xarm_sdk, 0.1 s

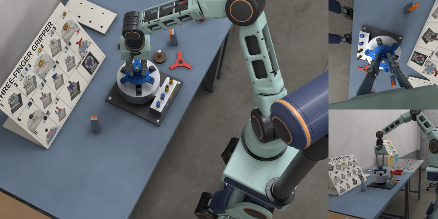R 519 -46 172, 0 0 -100, 86 50 0, 25. Base. Camera 49 682 1849, 17 -35 -92, -89 -47 1
arm.set_servo_cartesian([518.9, -46.2, 171.6, -180.0, -0.3, 120.2])
arm.set_gripper_position(156)
base.move(0.0, 0.0, 0.0)

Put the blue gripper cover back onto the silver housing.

arm.set_servo_cartesian([520.4, -52.1, 154.6, -180.0, 0.0, 121.1])
arm.set_gripper_position(0)
base.move(-0.1, 0.2, 0.0)
